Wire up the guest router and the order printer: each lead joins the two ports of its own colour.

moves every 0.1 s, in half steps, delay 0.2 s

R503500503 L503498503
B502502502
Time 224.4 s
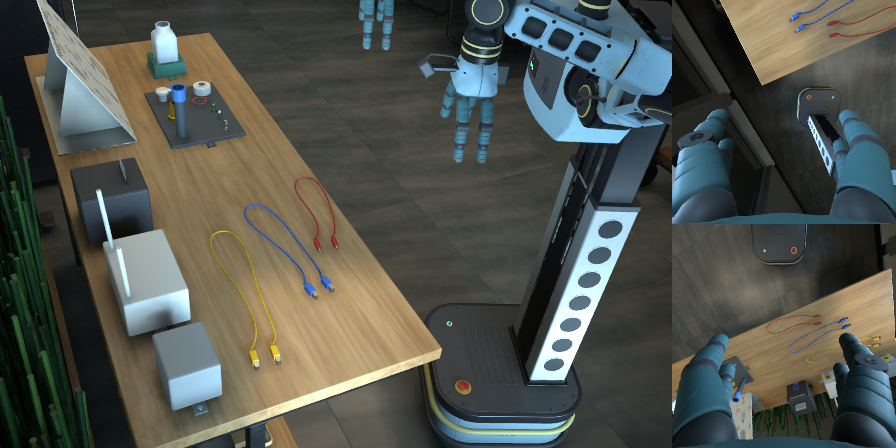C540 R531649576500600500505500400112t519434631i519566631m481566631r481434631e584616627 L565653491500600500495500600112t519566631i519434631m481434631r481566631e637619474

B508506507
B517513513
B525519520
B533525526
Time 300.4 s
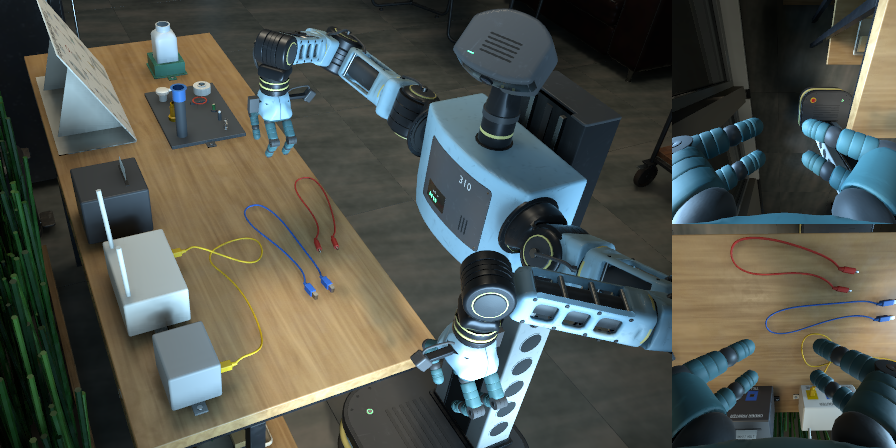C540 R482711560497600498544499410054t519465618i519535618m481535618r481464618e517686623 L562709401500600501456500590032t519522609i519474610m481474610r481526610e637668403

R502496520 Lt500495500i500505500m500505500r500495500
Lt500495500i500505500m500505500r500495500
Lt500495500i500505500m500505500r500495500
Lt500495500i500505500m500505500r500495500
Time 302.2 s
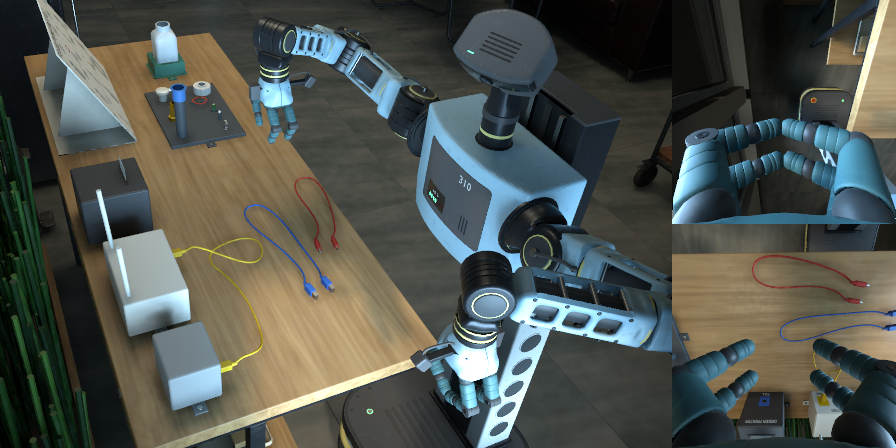C540 R482709568500600500544500410054t519465618i519535618m481535618r481464618e521687625 L562709401500600500456500590000t519504609i519492609m481493609r481507609e637668403

L474516552535478514500t500499499e502514496
L464516570549470517500e503520494
L455510586563460518500e502524493
L446500600576450516500
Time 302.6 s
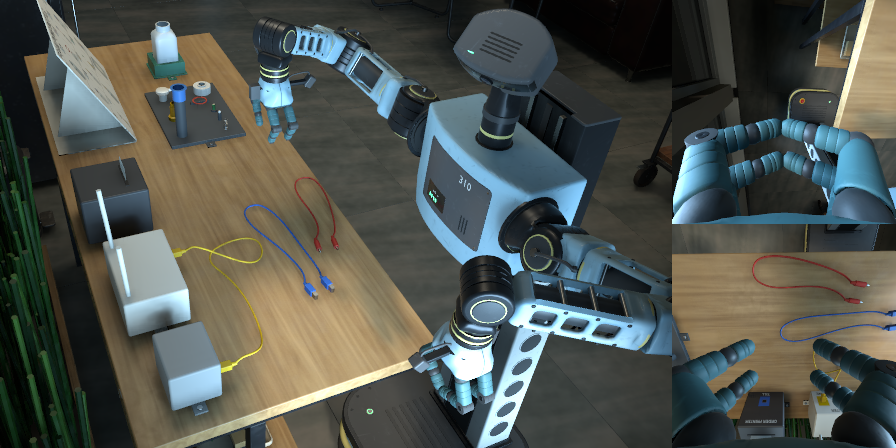C540 R482709568500600500544500410054t519465618i519535618m481535618r481464618e521687625 L559711406495599510451489586000t519504609i519492609m481493609r481506609e637669402

L436484610590440511500
L426464614606432505500t500499499
L416442609623424494500e492548486
L408420595638418480500e489550486
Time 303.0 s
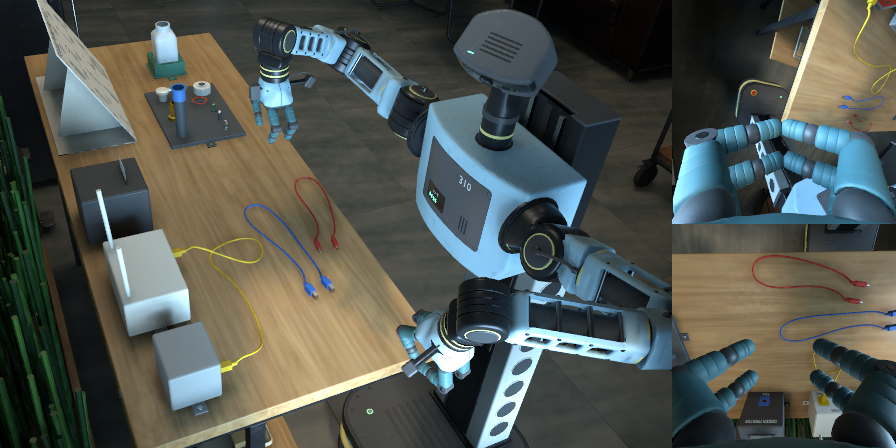C540 R482709568500600500544500410054t519465618i519535618m481535618r481464618e520687625 L550711422480587544434454560000t519505609i519492609m481493609r481506609e637674401

L402402571654414462500i500502499e486554485
L394396539669416443500e483554485
L387406502682420422500i500501499e475554485
L378434467694428403500e469558485
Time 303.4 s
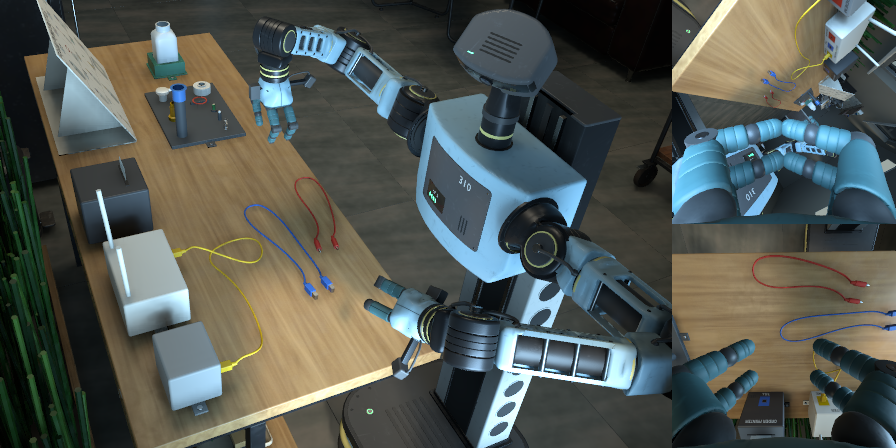C540 R482709568500600500544500410054t519465618i519535618m481535618r481464618e520687625 L535699439456543579418444485000t519505609i519492609m481493609r481507609e636682398

L373480441703436386500m500501499e464558485
L374536427708444371500e459554486
L383590431709452361500e456548489
L401632445704458358500e452540490
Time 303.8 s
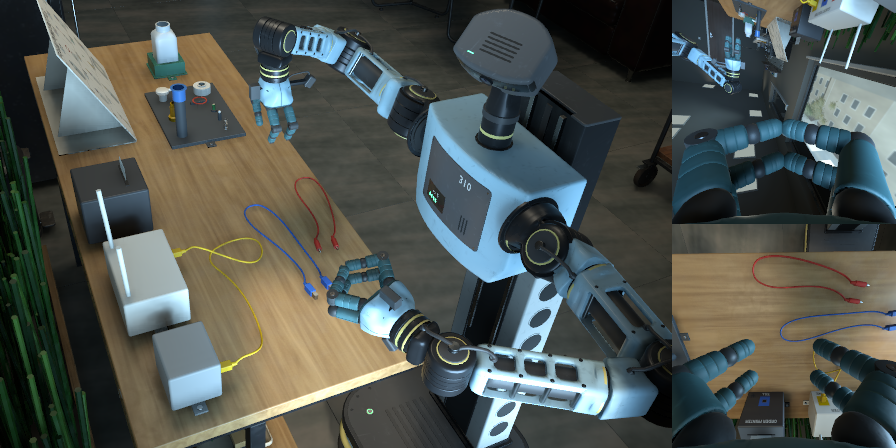C540 R482709568500600500544500410054t519465618i519535618m481535618r481464618e521687625 L515685437428488569433536436000t519505609i519492609m481493609r481507609e631691396

L426650465693464360500e452530493
L454640480677468370500
L476606489658472382500
R503498500 L495558494640478398500
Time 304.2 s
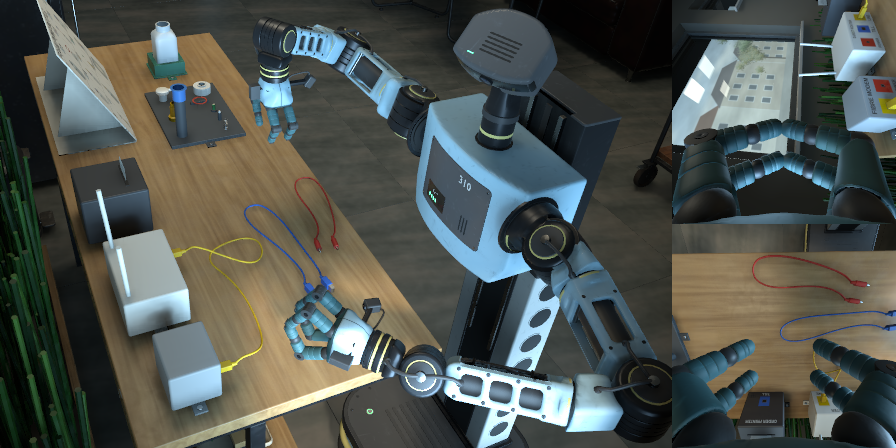C540 R482709568500600500544500410054t519465618i519535618m481535618r481464618e521687625 L496702426406496533503598519000t519505609i519491609m481493609r481506609e624698394

L508506503627486413500
L519464523618500424500m500502499
L535440561607520427500
L549448605579546426500e442492494
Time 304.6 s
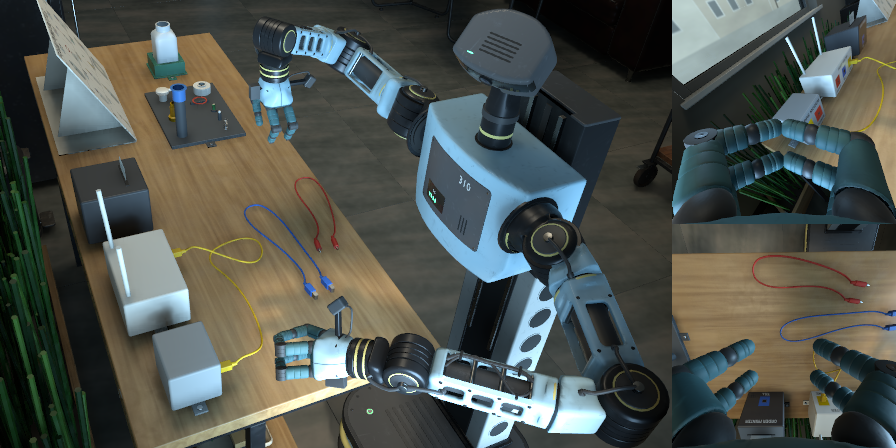C540 R482709568500600500544500410054t519465618i519535618m481535618r481464618e521687625 L493716424409529531540534585000t519505609i519491609m481493609r481506609e619700393

L558482629539566430500e422482493
L561524624498574439500e412470494
L566554597469574447500e408454499
Re500502500 L570568563452570452500e418440503
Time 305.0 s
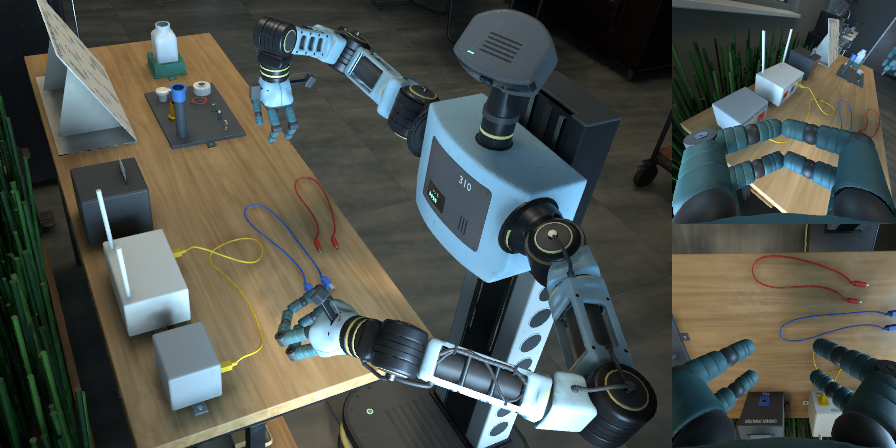C540 R482709568500600500544500410054t519465618i519535618m481535618r481464618e521687625 L500710438433541562556472578000t519505609i519491609m481493609r481506609e612699393

L574566529443564454500e426426509
L575558498439556456500e437418512
L575546468439548456500e447416517
L571532447440540457500e458414520
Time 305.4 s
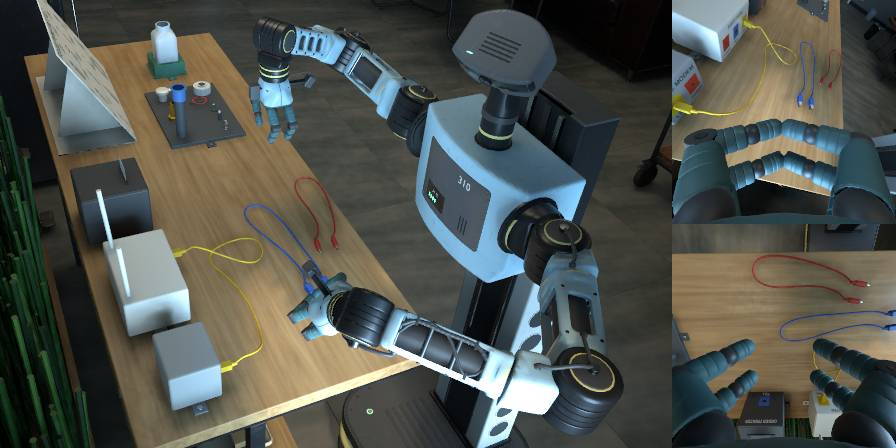C540 R482709568500600500544500410054t519465618i519535618m481535618r481464618e520687625 L512720452476568570574466558000t519505609i519491609m481493609r481506609e599691393

L569518430442532459500e467416523
L565502423443526460500e477418525
L561490418446520463500e481424526
L553480420452514466500e486430526
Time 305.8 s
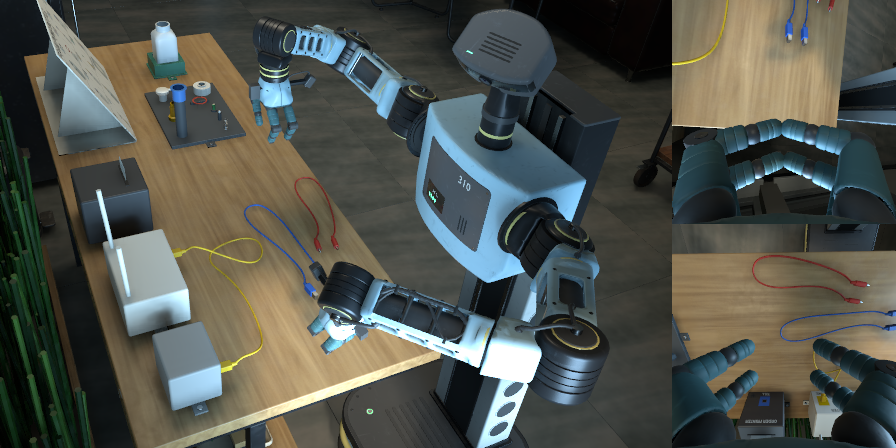C540 R482709568500600500544500410054t519465618i519535618m481535618r481464618e521687625 L524726445510588546579465550000t519505609i519491609m481493609r481506609e592677395

L548474425457510469500e492438527
L542470433464506473500e495446524
L536472445470502479500e498456521
L530474456476502484500e499464517
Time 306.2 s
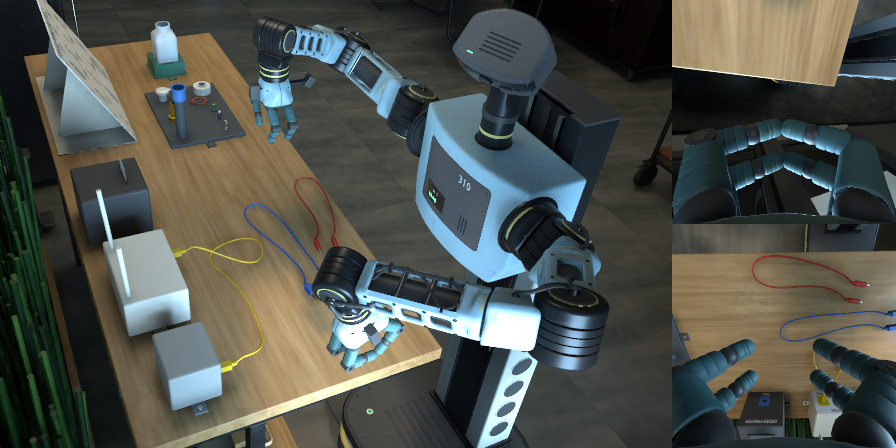C540 R482709568500600500544500410054t519465618i519535618m481535618r481464618e521687625 L534724432531593519577463553000t519505609i519491609m481493609r481506609e590666399

L522482465481502488500e500474514
L515488478
L507494487493500496500
hold
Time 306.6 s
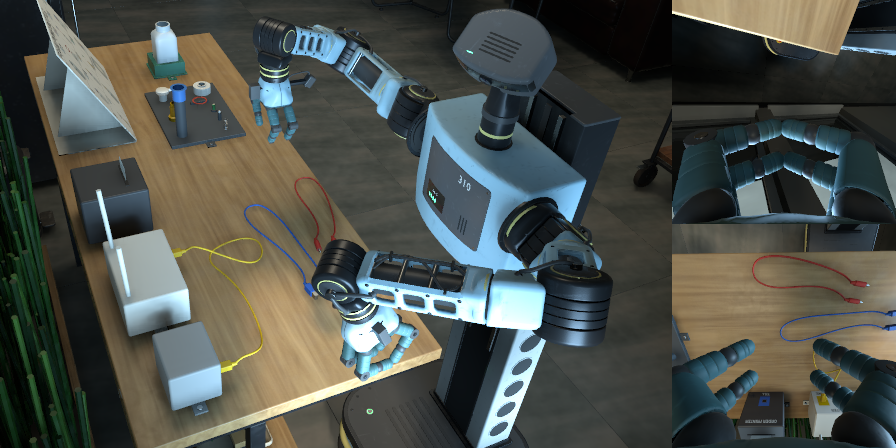C540 R482709568500600500544500410054t519465618i519535618m481535618r481464618e521687625 L539720424541591506573463557000t519505609i519491609m481493609r481506609e590660402

hold
hold
L504518502
L504536502i500502499
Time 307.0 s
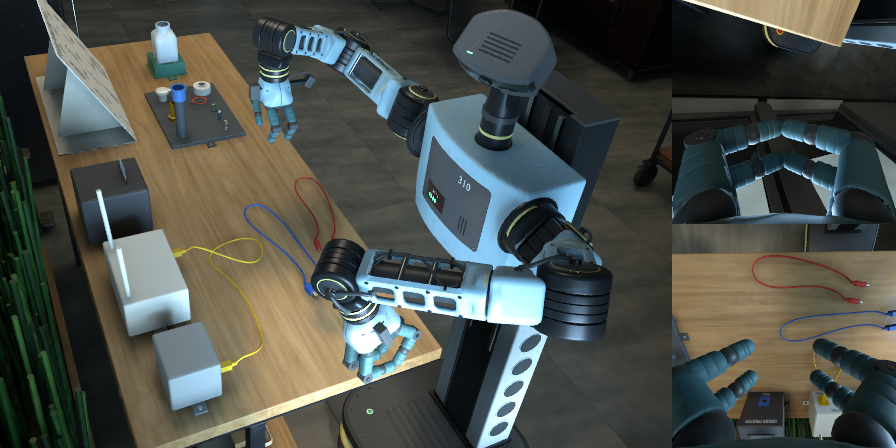C540 R482709568500600500544500410054t519465618i519535618m481535618r481464618e520687625 L540719422543590503573463558000t519505609i519491609m481493609r481506609e590659402

L504554502
L504560502
L504554502500500503500
L506542500
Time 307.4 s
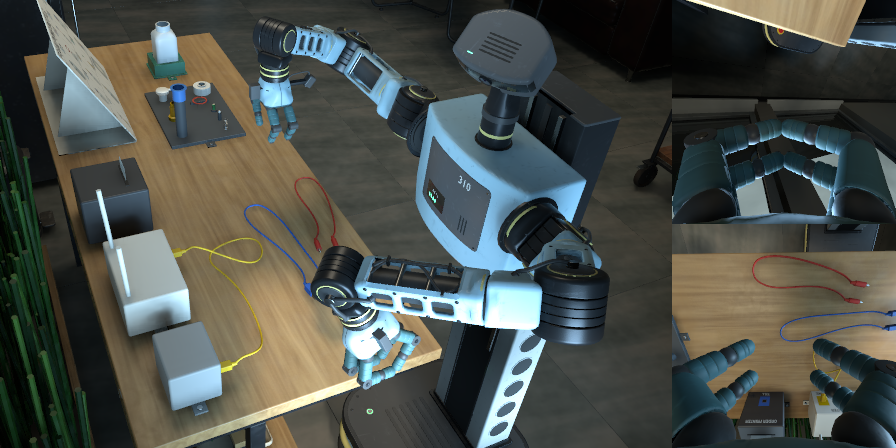C540 R482709568500600500544500410054t519465618i519535618m481535618r481464618e521687625 L540724422543590503572463558000t519505609i519492609m481493609r481506609e590660402

hold
L503512500
L503504500
hold
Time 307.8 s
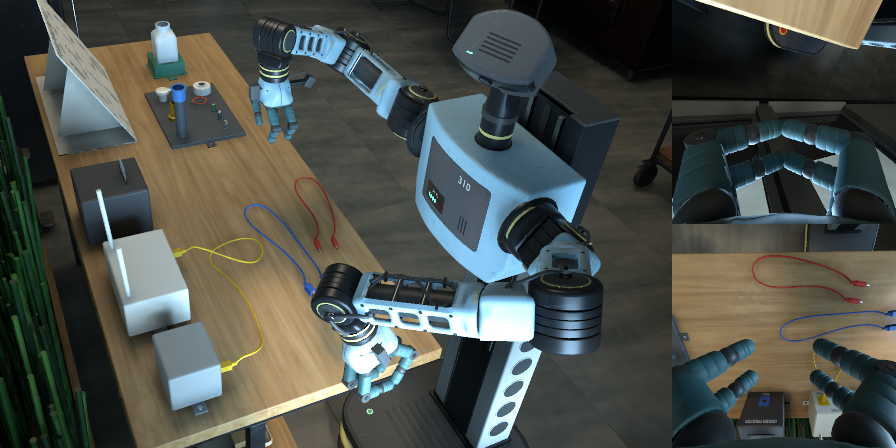C540 R482709568500600500544500410054t519465618i519535618m481535618r481464618e521687625 L541731422543590503573464558000t519505609i519492609m481493609r481506609e589663401

hold
hold
B500498500
B500491500
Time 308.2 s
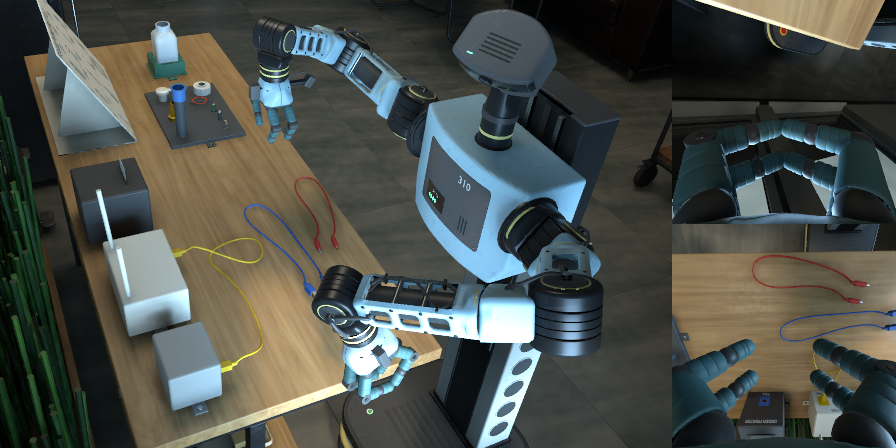C540 R482709568500600500544500410054t519465618i519535618m481535618r481464618e521687625 L541732422542591503573464558000t519505609i519492609m481493609r481506609e589663401

B500481500
B501471500
B501463500
B501455500
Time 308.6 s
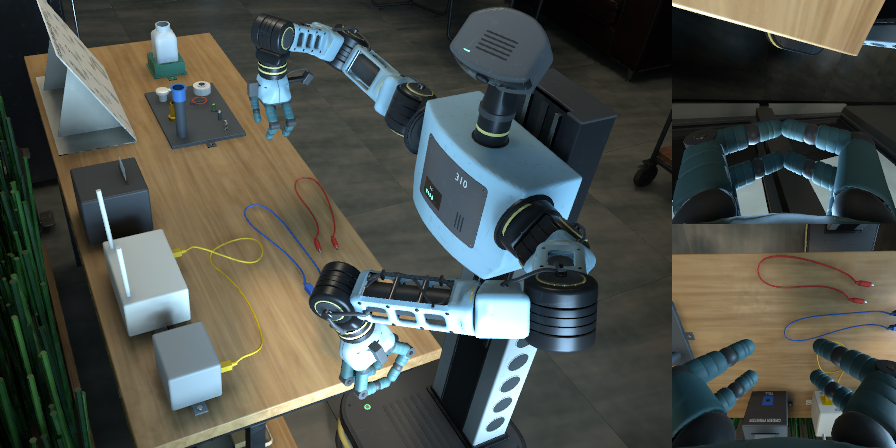C540 R480709572500600500544501410054t519465618i519535618m481535618r481464618e519687629 L539732426542591504573464558000t519505609i519492609m481493609r481506609e587663404

B500448501
B501443501
B501440500
B501438500
